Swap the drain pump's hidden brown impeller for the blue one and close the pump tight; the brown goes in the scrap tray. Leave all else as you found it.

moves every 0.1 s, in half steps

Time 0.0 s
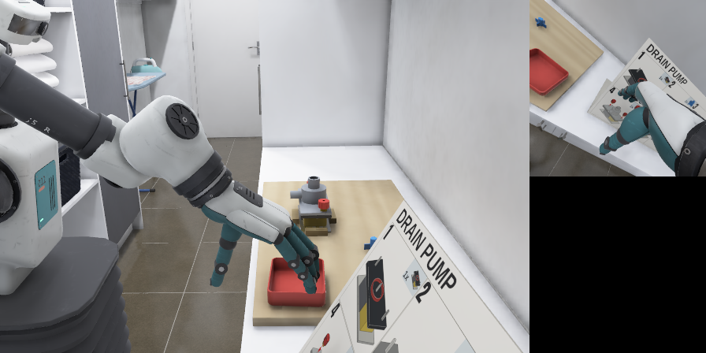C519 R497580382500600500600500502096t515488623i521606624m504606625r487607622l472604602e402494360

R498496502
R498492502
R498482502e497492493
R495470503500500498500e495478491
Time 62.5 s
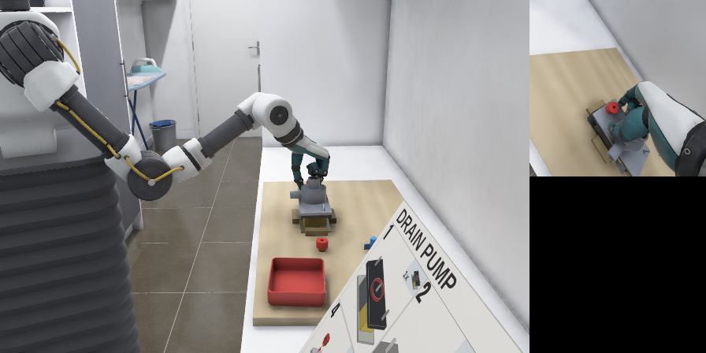C519 R524601523501600500590499544017t514526624i514573626m506543572r490540563l478540557e431583497

R510498553i501495499r500500502
R537496518i501493499l501499501
R540496475i500498500m500500501r500500501l501499501
R516496445r500500501
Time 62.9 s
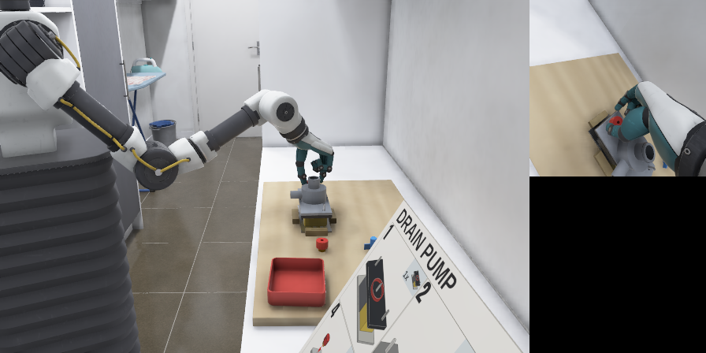C519 R529601529500600500590500545018t519522625i515568625m506543573r490540565l479539559e435579500

R484496448i500501500
R455498485t497505499
R455496529t499501500
R478496557
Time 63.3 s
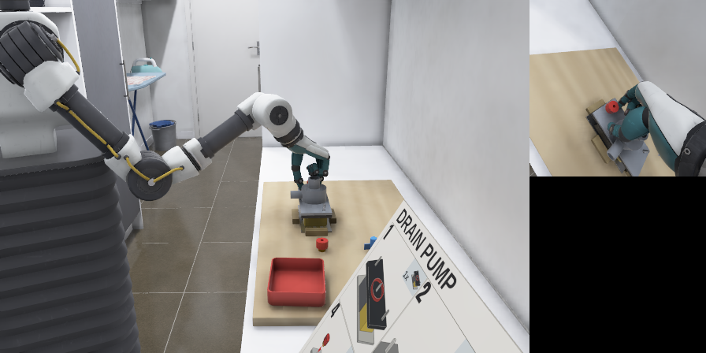C519 R524601523501600500590499544018t515526624i514574626m507543574r490540566l479539559e431583497

R509498556i501494499
R537498518i501493499
R540496475i500498500
R518496444
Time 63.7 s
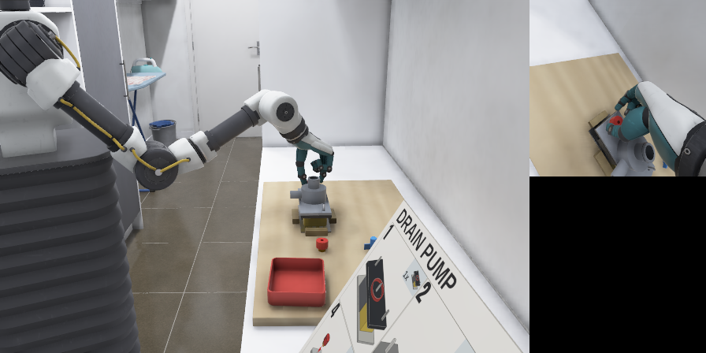C519 R528601529500600500590500545018t518522625i515568625m507543574r490540566l479539559e435579500

R486496448t496504499
R455498485
R453496529
R477496560
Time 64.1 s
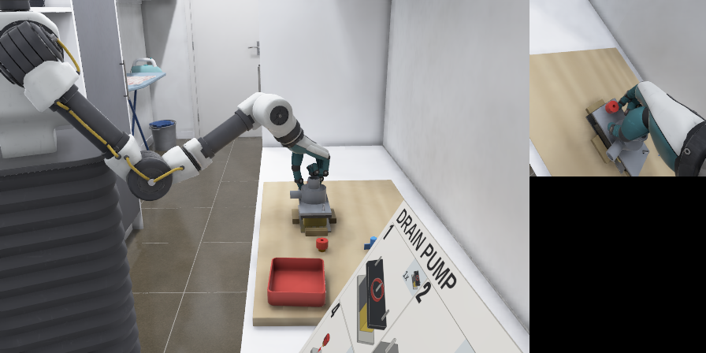C519 R524601523501600500590499544017t515526624i514573626m507543574r490540566l479539559e431583497

R509498556
R538498520i501493499
R540496475i500498500
R516496445
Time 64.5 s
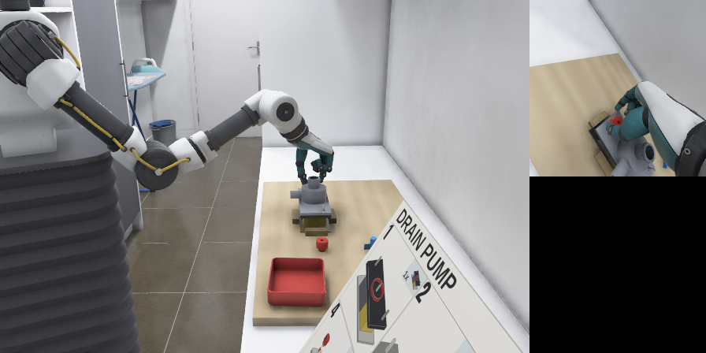C519 R529601529500600500590500545018t519523625i515568625m507543574r490540566l479539559e435579500

R486496448i500501500
R455498485
R455496529
R476496558
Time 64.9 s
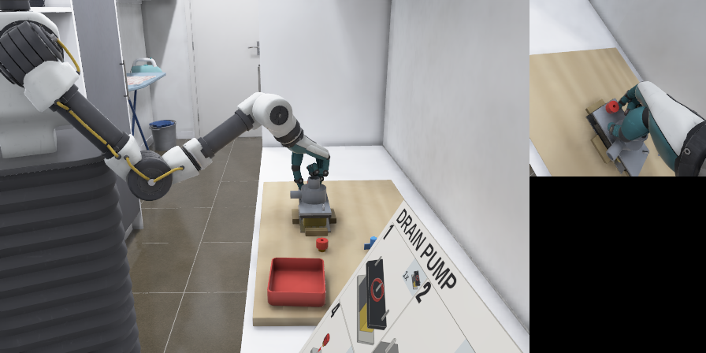C519 R524601523501600500590499544018t515525624i514573626m507543574r490540566l479539559e431583497

R509498556i501494499
R539498519i501493499
R538494480i500498500
R509496462
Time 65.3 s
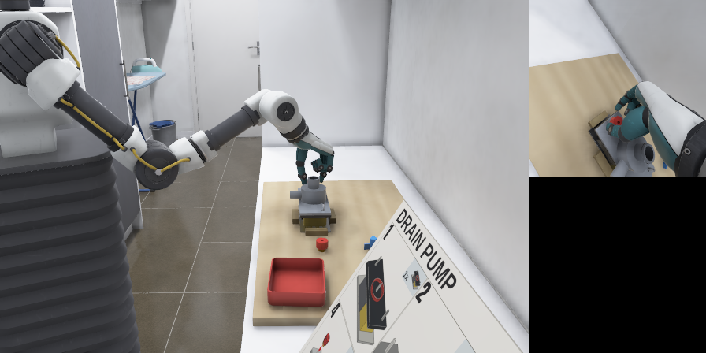C519 R528601529500600500590500544018t518523625i515568625m507543574r490540566l479539559e435579501

R489496464
Rt496504500
R493496498t499501500
hold
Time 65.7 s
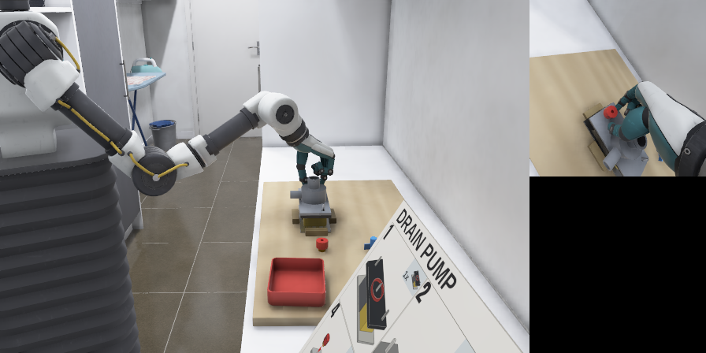C519 R528601524500600500590500544015t514526624i515568625m507543574r490540566l479539559e434581497

Rt501499500
hold
hold
R497498499
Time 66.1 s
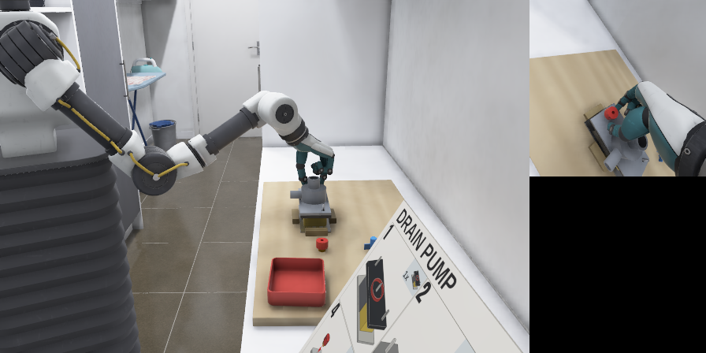C519 R527601524500600500590500544015t515525624i515568625m507543574r490540566l479539559e434581497

R497498499
hold
hold
hold
R480496502
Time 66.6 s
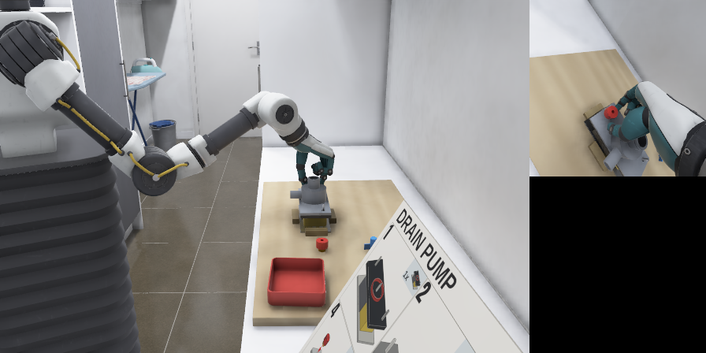C519 R527601524500600500590500544015t515525624i515568625m507543574r490540566l479539559e434581497

R465496509
R474498529
R494498548
R523498533i502493499
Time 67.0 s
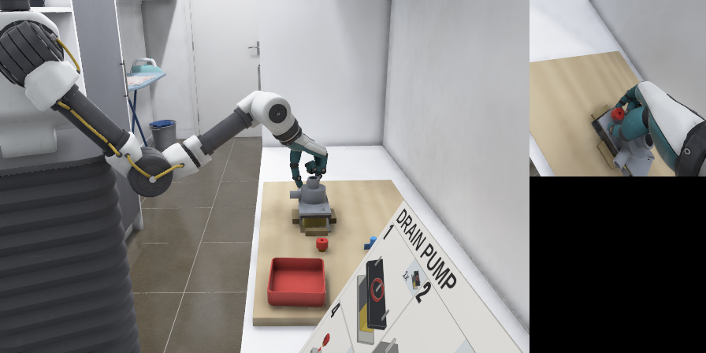C519 R524601528500600500590500544017t515525624i514571626m507543574r490540566l479539559e431582501

R542494495
R531496457i500499500
R503496442i499500500
R468498466t495505499
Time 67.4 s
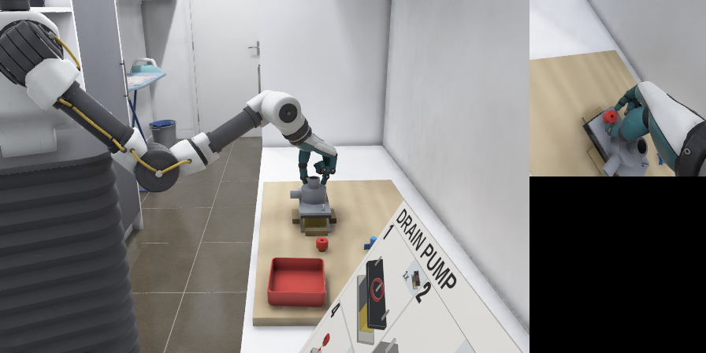C519 R529601524500600500590500544017t516523625i515568625m507543574r490540566l479539559e435580497

R449496505
R464496545t500501500
R494496561i501497500
R523500541i501494499
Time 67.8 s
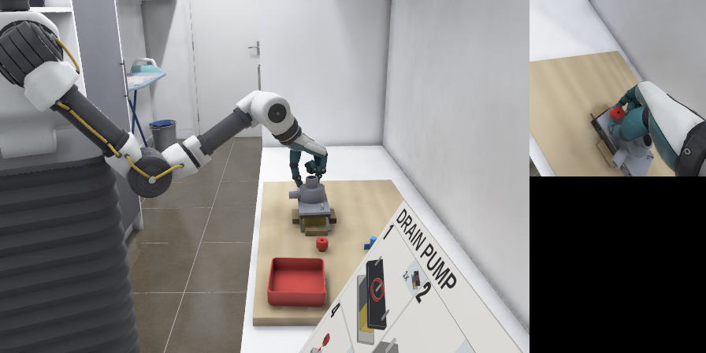C519 R524601528500600500590500544016t515525624i514571626m507543574r490540566l479539559e431582501

R546496498
R531496457i500499500
R501496441
R470498463t494505499
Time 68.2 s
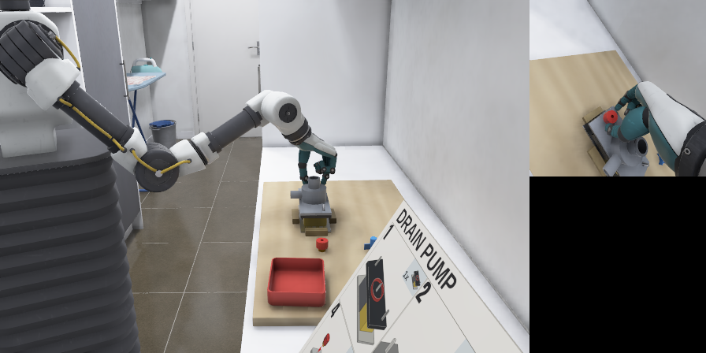C519 R529601524500600500590500544017t517523625i515568625m507543574r490540566l479539559e435580496

R452496507
R464496545t500501500
R492496561
R523500541t501500500
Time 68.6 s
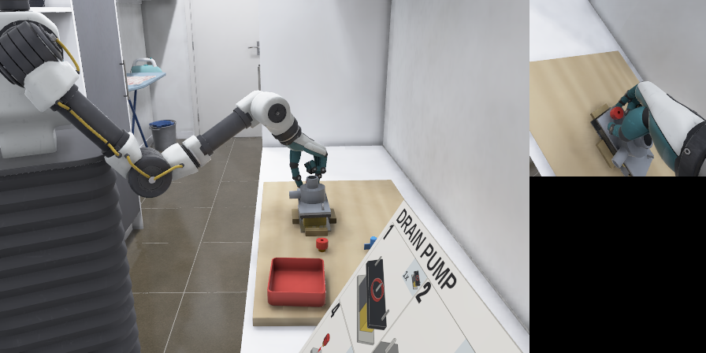C519 R524601528500600500590500544016t515526624i514571626m507543574r490540566l479539559e431582501

R545496496i501496499
R532496456i500499500
R502496441t497502500
R468498464t494505499
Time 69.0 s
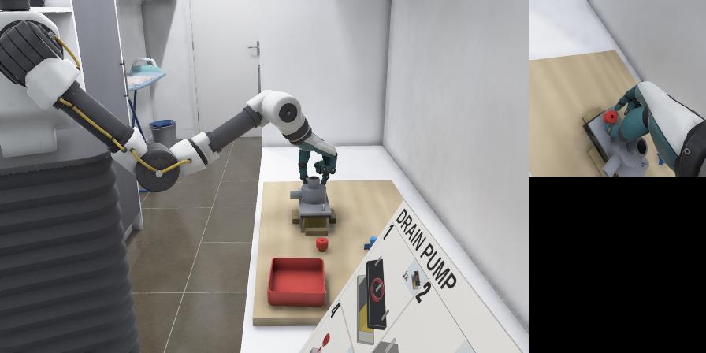C519 R529601524500600500590500544017t517523625i515568626m507543574r490540566l479539559e435580496

R450496507
R464494547
R494496561t500499500
R525500538i501494499
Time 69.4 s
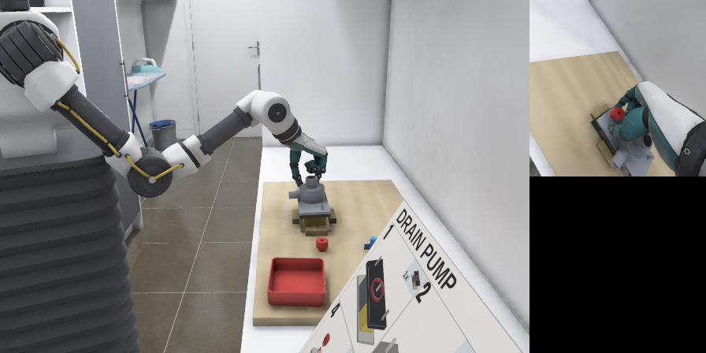C519 R524601528500600500590500544016t515526624i515571626m507543574r490540566l479539559e431582501

R545496496
R531496457i500499499
R502496441t498503500
R468498466t495506499i500501500
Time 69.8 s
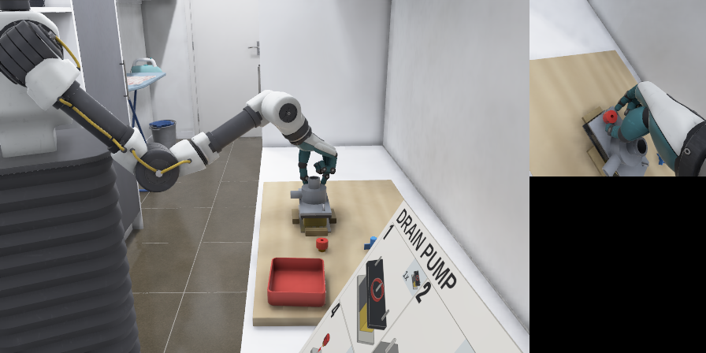C519 R529601524500600500590500544017t516523625i515567625m507543574r490540566l479539559e435580496

R450496507t498503500
R464496547t500501500
R492496561
R525498540t500499500i501494500
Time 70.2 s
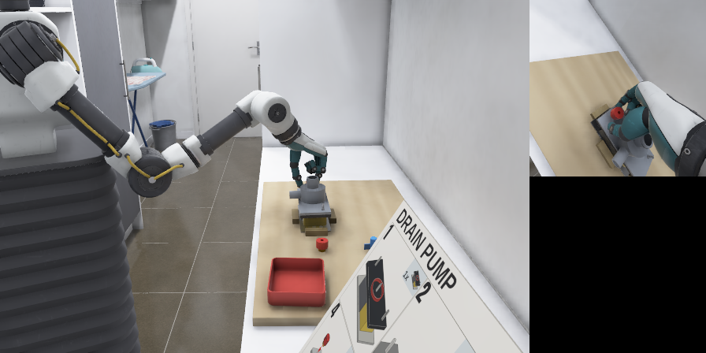C519 R524601528500600500590500544016t515526624i515571625m507543574r490540566l479539559e431582501

R545496496t500499500i501496500
R530496455i500499500
R501496441
R470498463t494506499
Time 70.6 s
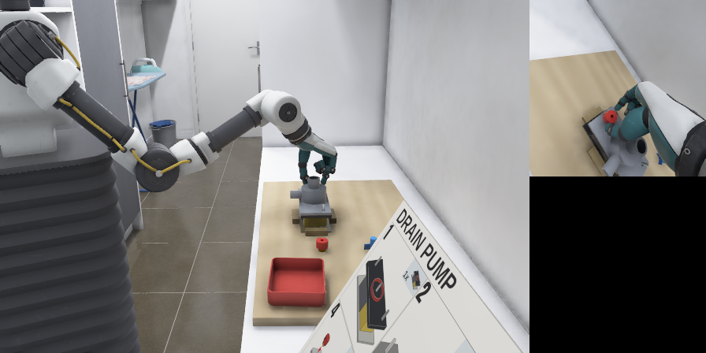C519 R529600524500600500590500544017t516523625i515568625m507543574r490540566l479539559e436580497

R450498507t498503500
R464496545t500501500
R492496561
R525498538i502494499
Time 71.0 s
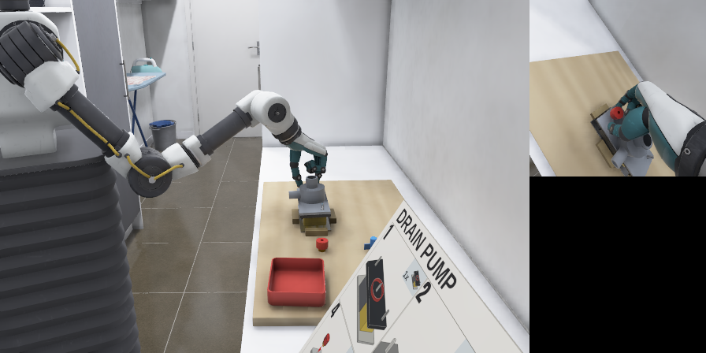C519 R524601528500600500590500544016t515526624i515571626m507543574r490540566l479539559e431582501

R544496499i501496499
R528496468i500499500
R498496461
R487498473t495505499
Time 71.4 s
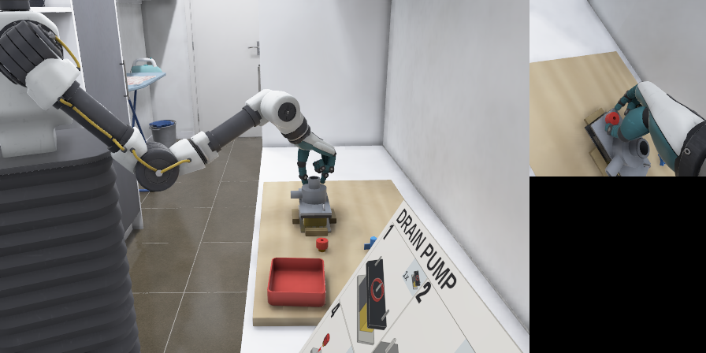C519 R528600526500600500590500544017t517523625i515568625m507543574r490540566l479539559e435580498

hold
Rt500501500
hold
R496496501
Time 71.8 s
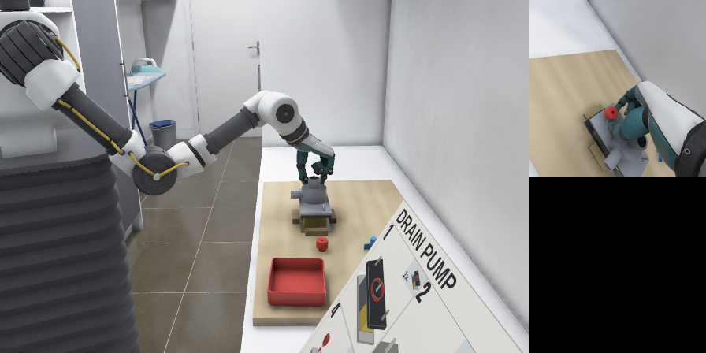C519 R528601524500600500590500544015t515526624i515568625m507543574r490540566l479539559e434581497

R487496500t500499500
R471496501
R468496518
R482498543
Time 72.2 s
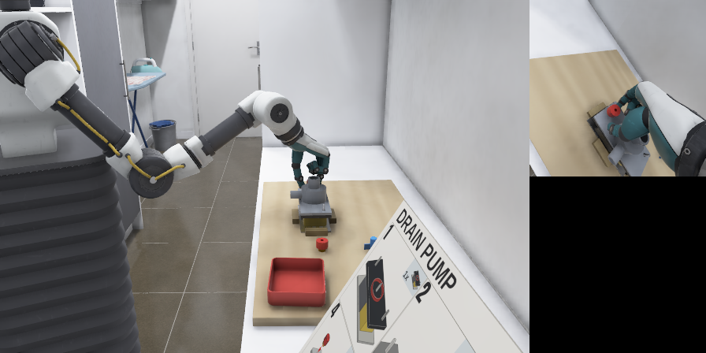C519 R524600525501600500590499544018t515525624i514574626m507543574r490540566l479539559e431582498

R507498544i501493499
R536496514i501493499
R538496475i500499500
R517496447
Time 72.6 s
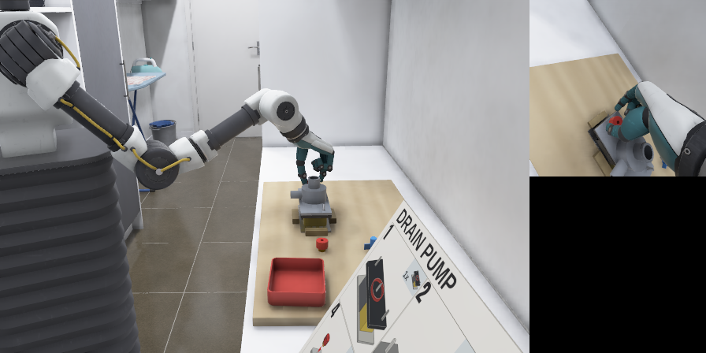C519 R529600529500600500590500545018t519522625i515567625m507543574r490540566l479539559e435579501

R485498450t496504499
R455498485t496505499
R454496527t499502500
R478494557
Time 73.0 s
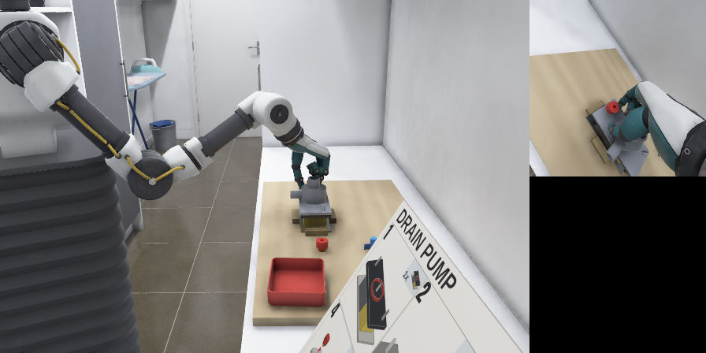C519 R524600523501600500590499544017t514526624i514573626m507543574r490540566l479539559e431583497

R509498556
R539498519i501493499
R540496473i500498500
R518496442t501499500
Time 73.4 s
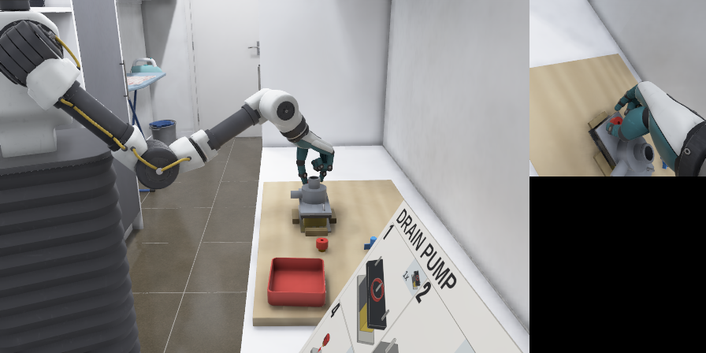C519 R529600529500600500590500545017t519523625i515567625m507543574r490540566l479539559e435579501

R484498448t495503499i500501500
R457498484t495504499
R455496529t499501500
R478494557
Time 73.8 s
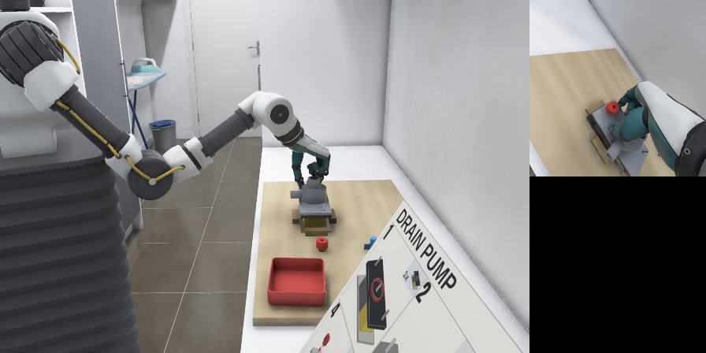C519 R524600523501600500590499544018t514525624i514573626m507543574r490540566l479539559e431583497

R509496556
R537498518i501493499
R540498473i500498500
R518498444
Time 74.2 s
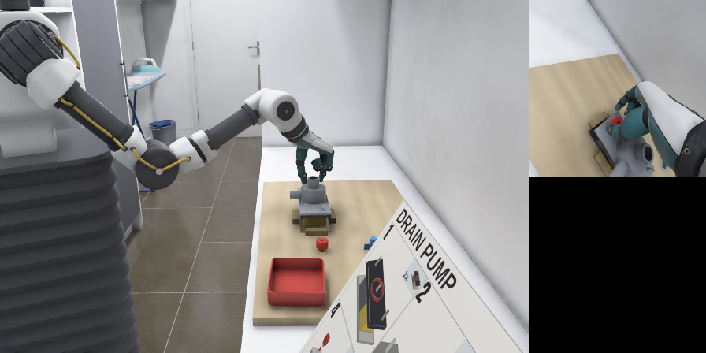C519 R529600529500600500590500545018t519522625i515568625m507543574r490540566l479539559e435579501

R485496450
R455496485t496505499
R454496527t499502500
R478496557
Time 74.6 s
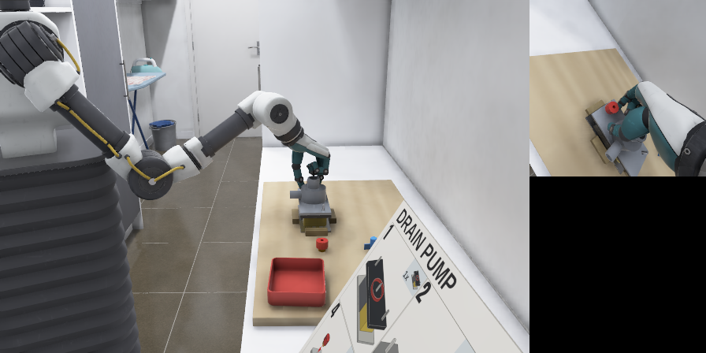C519 R524600523501600500590499544017t514526624i514573626m507543574r490540566l479539559e431583497

R509498556
R538498520t500499500i501494499
R540496475i500498500
R518496444i500500499
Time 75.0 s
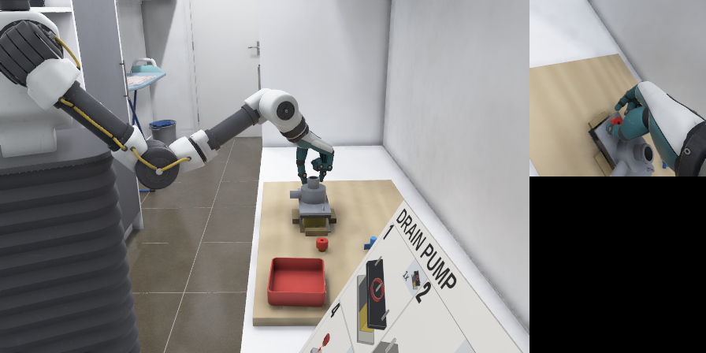C519 R529600529500600500590500545018t519522625i515568626m507543574r490540566l479539559e435579501

R484496448t496503499i500501500
R455498485t496505499
R454496527
R478496557t500501500i500499500
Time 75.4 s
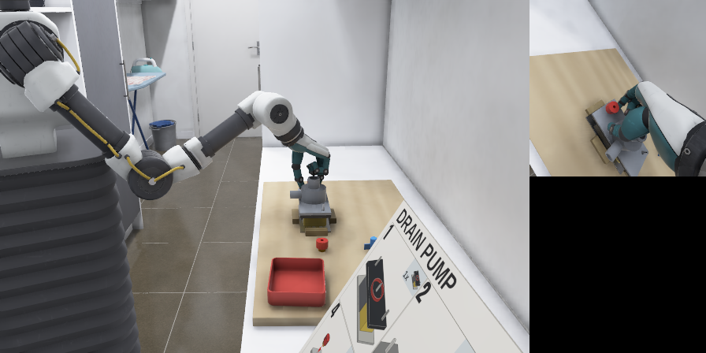C519 R524600523501600500590499544017t514526624i514574626m507543574r490540566l479539559e431583497

R509498556t501500500
R539498519i501493499
R540496475i500498500
R518496442
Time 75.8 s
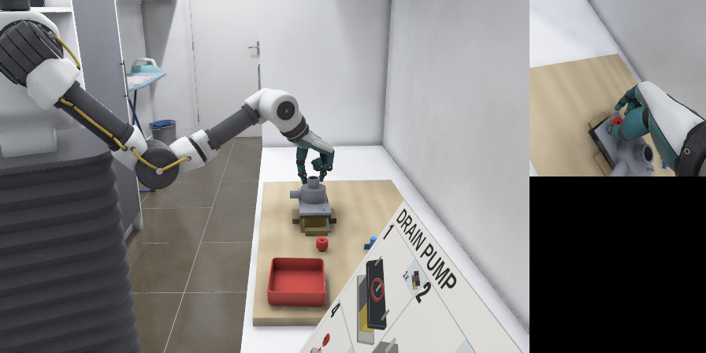C519 R529600529500600500590500545017t520523625i515568625m507543574r490540566l479539559e435579501

R484496448t495503499
R457498484t494504499
R455498529t498501500
R478496557t500500501
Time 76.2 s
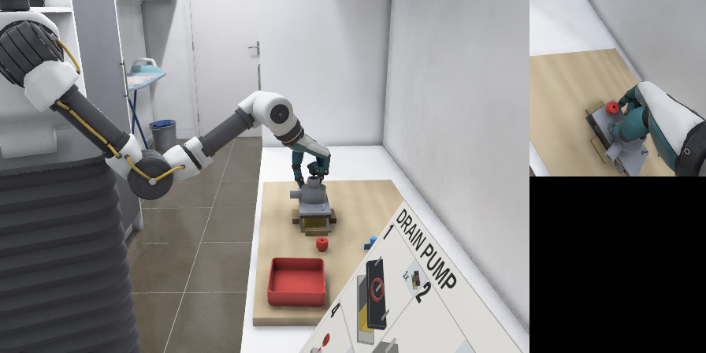C519 R524600523501600500590499544017t514526624i514573626m507543574r490540566l479539559e431583497

R508496554t501500500
R537496518i502494499
R538496480i500499500
R509498462
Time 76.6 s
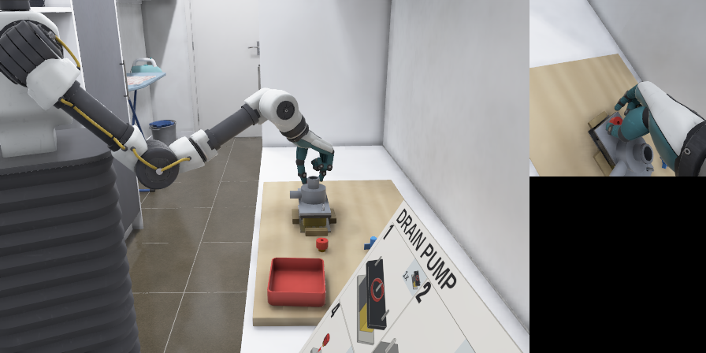C519 R529600529500600500590500545017t519523625i516568626m507543574r490540566l479539559e435579501

R489498464t496503500
Rt497504500
Rt499501500
hold
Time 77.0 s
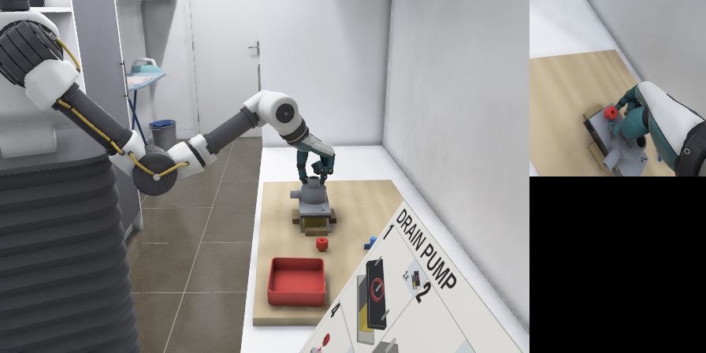C519 R528600524500600500590500544015t515526625i515568626m507543574r490540566l479539559e434580497

hold
hold
R497496499
R487496500
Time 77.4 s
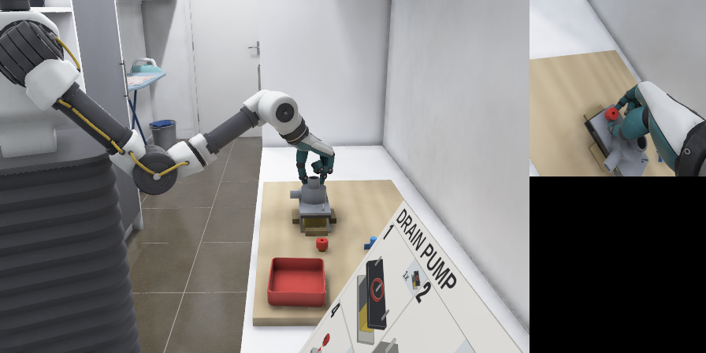C519 R528600525500600500590500544015t515526624i515568626m507543574r490540566l479539559e434580497

R471496501
R467496516
R483498541i500498499
R509500541i501493499
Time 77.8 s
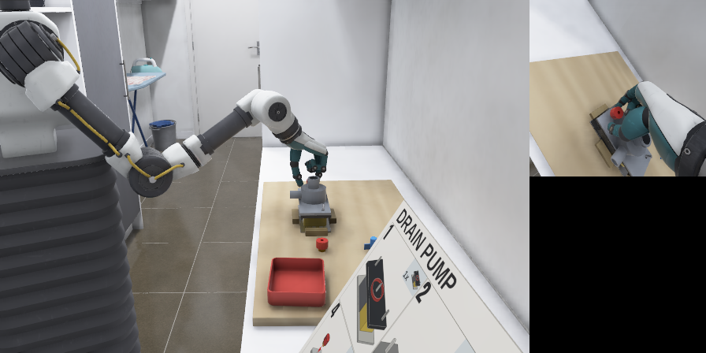C519 R524600528500600500590500544017t515526624i514572626m507543574r490540566l479539559e431582500

R538498513i501495499
R535496485i500499500
R503496476
R481498481
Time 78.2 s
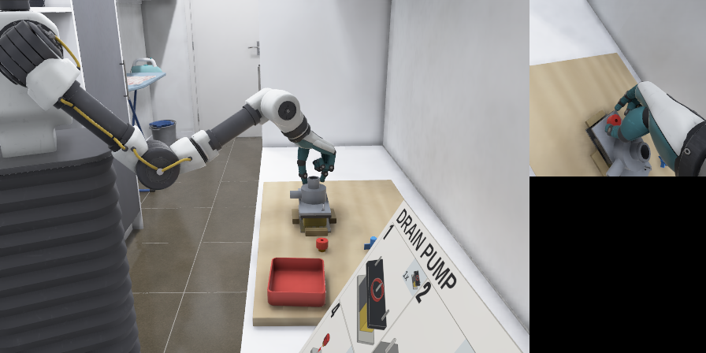C519 R528600528500600500590500544019t517522625i515568626m507543574r490540566l479539559e435579500

R482498491t497505499
Rt500502500
Rt501500500
hold
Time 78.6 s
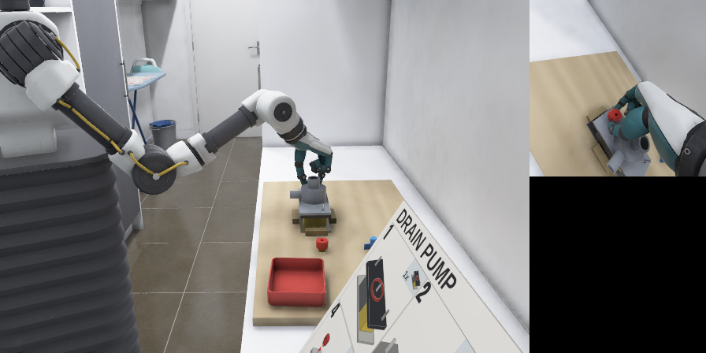C519 R527600526500600500590500544014t515526624i515568626m507543574r490540566l479539559e433581499

Rt500499500
hold
R498496501500498500500t500505500i500494500
R498496501500496500500
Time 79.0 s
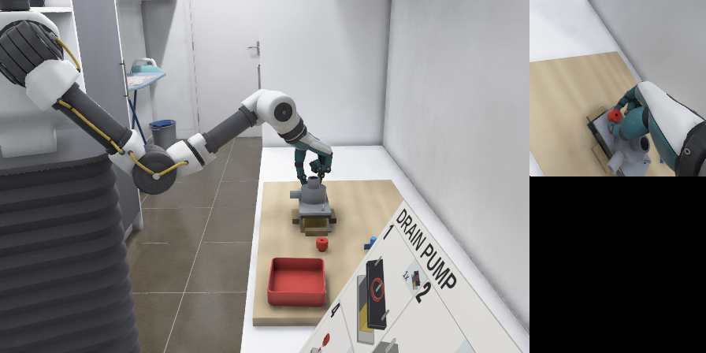C519 R527600526500600500589500545012t515528624i515566626m507543574r490540566l479539559e434581499

R496496501500496500500t500505500i501494500
R496498501500494500500t500501499i501496499
R496498501500492500500t500506498i501491497m500501499r500500499
R496498501500492500500t501512496i502485495m500500497r500500497l500500498
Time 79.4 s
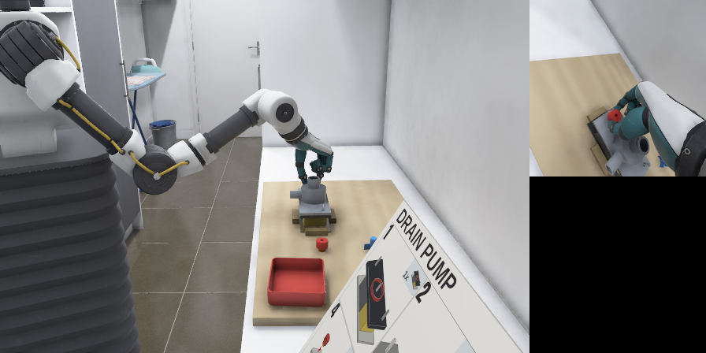C519 R527600526500600500587500549009t515529624i515564625m507544573r490540565l479539559e434580498

R496496501500486500500t501516496i502483495m500500497
R496496501500474500500t501515496m500500497r500500497l501500497
R496496501500462500500m500500497r500500497
R498496501500450500500i503483494m500500497l501501498
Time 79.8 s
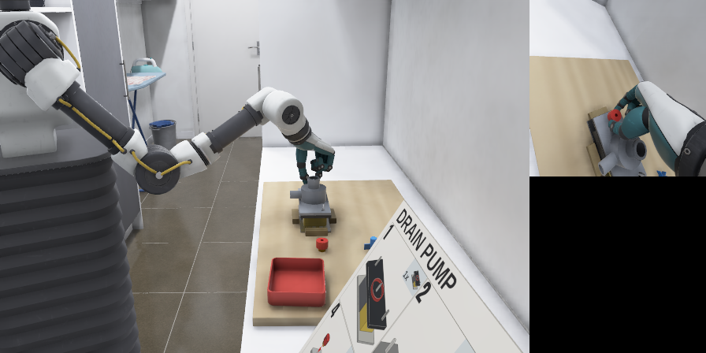C519 R527600526500600500575500566008t515530624i515564626m507544569r491540561l479539556e436579495

R498496501500456500500m500500497r500500497l500500498
R498492501500476500500
R496490501m500500497r500501497l500500498
hold
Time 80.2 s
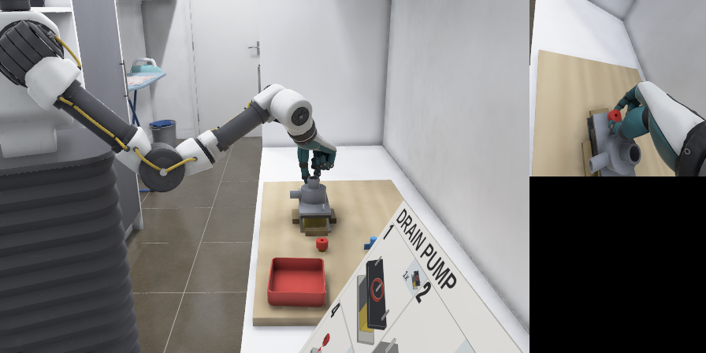C519 R527599526500600500564500577008t515530624i515563625m507544566r491540558l479540553e440577492

Ri502484495m500500497r499501498l500501498
hold
hold
R495476504m500501499r500502499l500501499
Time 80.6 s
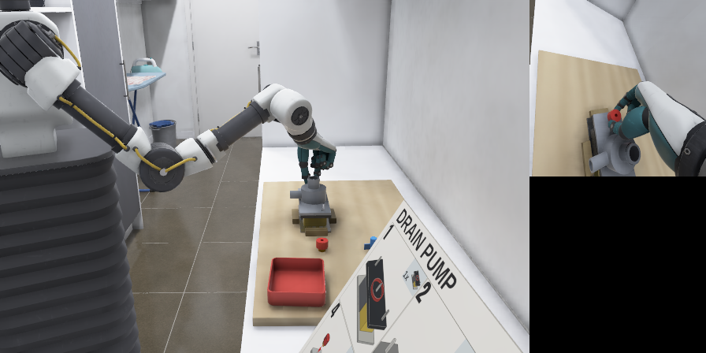C519 R527599526500600500564500577008t515530624i515563626m507544563r490541557l479540552e440577492

R493462511
R482480535501500502500
R471518561502500506500
R465548576
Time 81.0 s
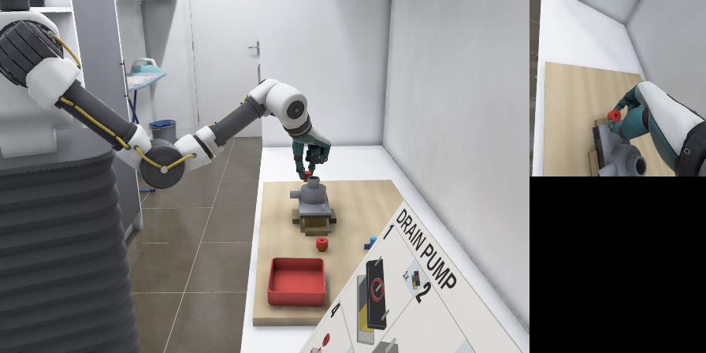C519 R523599535498600501564501577009t515530624i515563626m507545563r490543556l478541551e439577498

R466560573501500504500
R470562560
R478556543501500502500
R486542523
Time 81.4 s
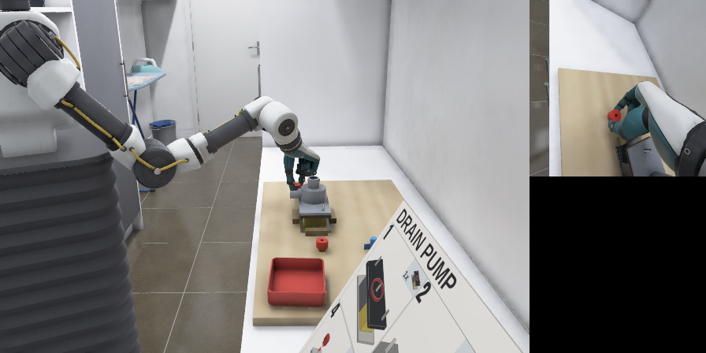C519 R518611546495600501564502577009t515530624i515563626m507545563r490543556l478541551e432579506

R494528508
R497514503
hold
hold
